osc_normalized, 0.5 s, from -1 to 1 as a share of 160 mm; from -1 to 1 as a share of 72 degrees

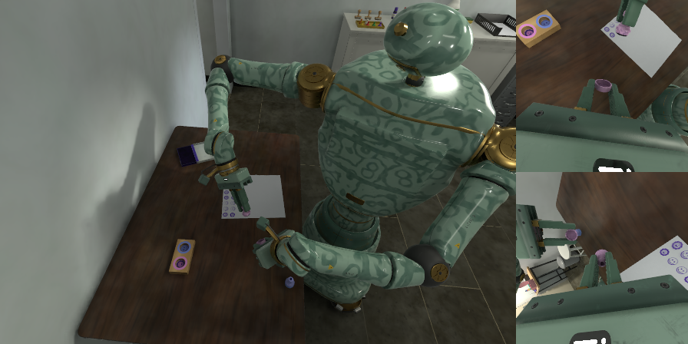R 403 -266 136, 21 58 -78, 4 -81 -59, 14. L 459 -155 110, -21 -58 -79, -94 34 0, 26. Base. Camera 778 32 816, -56 -38 -73, -58 81 3

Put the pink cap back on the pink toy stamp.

[0.229, 0.329, 0.064, 0.119, -0.132, 0.085, 1.00, 0.000, 0.000, 0.000, 0.000, 0.000, 0.000, 1.00, 0.000, 0.000, 0.000]
